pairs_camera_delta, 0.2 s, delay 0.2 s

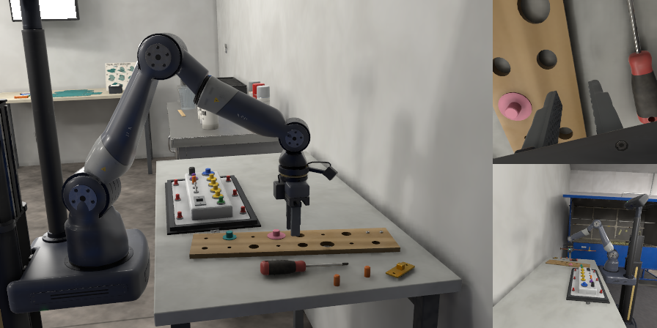R 110 150 1197, 1 96 27, 15 26 -95, 31. Base. Camera 531, -3 -97 -26

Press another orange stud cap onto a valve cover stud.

position x=+48 y=+29 z=-84 rotation rx=+0.2 ry=+0.1 rz=-0.4 | base forward=+0 left=+0 turn_left=+0.0
